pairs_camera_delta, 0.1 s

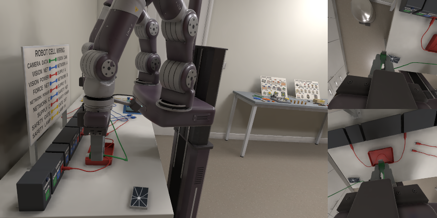R -314 -20 891, -13 95 29, -14 -31 94, 15. L -169 114 532, -11 95 30, -14 -32 94, 15. Base. Camera 1322, 12 -95 -29

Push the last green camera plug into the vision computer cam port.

R: position x=+2 y=-1 z=+3 rotation rx=-0.1 ry=+0.0 rz=+0.1 grip=-14 | L: position x=+2 y=-2 z=+2 rotation rx=-0.3 ry=+0.0 rz=+0.0 grip=-14 | base forward=+0 left=+0 turn_left=+0.1
